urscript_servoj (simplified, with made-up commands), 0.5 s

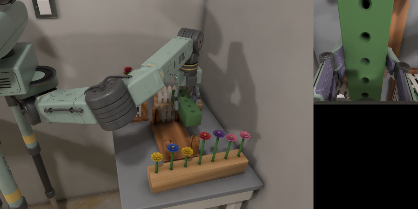R joints 55 111 -79 98 -69 96 -44, 723 -18 172, 4 0 -100, -100 -1 -4, 58. Torso joints 604. Camera 432 -716 662, 21 81 -55, 97 -23 3
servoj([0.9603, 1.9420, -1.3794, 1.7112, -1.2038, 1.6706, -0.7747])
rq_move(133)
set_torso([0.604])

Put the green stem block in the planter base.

servoj([1.0498, 1.8768, -1.4227, 1.9227, -1.2571, 1.5816, -0.6831])
rq_move(144)
